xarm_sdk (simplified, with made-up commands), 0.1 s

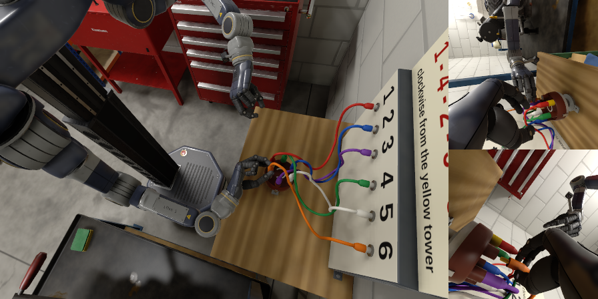R 531 -45 961, 87 50 0, -50 86 8, 10, tips 15 35 124, 23 60 125, 5 61 125, -10 43 56, -22 42 51. L 457 109 1034, 70 -26 -66, 34 94 0, 27, tips 15 -26 124, 24 -68 125, 6 -68 125, -10 -40 66, -22 -39 59. Base. Camera 546 -274 1586, -24 37 -90, 95 30 -13
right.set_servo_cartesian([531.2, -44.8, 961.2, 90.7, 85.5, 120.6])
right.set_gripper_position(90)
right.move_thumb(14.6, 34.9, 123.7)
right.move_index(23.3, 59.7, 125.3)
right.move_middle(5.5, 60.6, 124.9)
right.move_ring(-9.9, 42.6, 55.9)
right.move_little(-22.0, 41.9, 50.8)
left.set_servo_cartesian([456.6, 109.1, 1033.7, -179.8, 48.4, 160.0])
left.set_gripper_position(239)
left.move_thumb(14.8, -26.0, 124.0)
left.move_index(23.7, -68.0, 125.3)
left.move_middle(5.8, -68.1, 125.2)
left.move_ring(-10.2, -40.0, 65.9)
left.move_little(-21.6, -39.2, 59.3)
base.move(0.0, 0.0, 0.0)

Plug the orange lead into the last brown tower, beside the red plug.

right.set_servo_cartesian([531.3, -44.7, 961.3, 90.6, 85.5, 120.5])
right.set_gripper_position(0)
right.move_thumb(16.0, 63.9, 110.7)
right.move_index(21.0, 44.8, 119.4)
right.move_middle(5.2, 47.7, 118.8)
right.move_ring(-9.9, 42.8, 55.8)
right.move_little(-21.3, 41.1, 51.4)
left.set_servo_cartesian([456.6, 108.9, 1033.7, -179.9, 48.4, 159.9])
left.move_thumb(14.8, -25.7, 124.0)
left.move_index(23.8, -68.6, 125.3)
left.move_ring(-10.3, -39.9, 66.0)
left.move_little(-21.3, -39.2, 59.0)
